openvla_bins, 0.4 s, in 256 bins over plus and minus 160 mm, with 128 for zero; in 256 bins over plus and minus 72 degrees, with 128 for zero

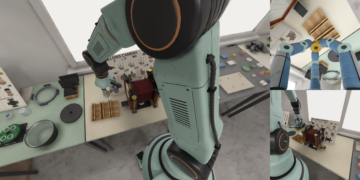R -153 10 638, -1 56 83, -86 42 -29, 19, tips 0 -16 147, 16 10 147, -16 9 146. Base. Camera 771, 0 -56 -83

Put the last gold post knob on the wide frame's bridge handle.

179 62 126 128 137 141 8 128 128 128 128 128 128 128 128 128 128 128 128
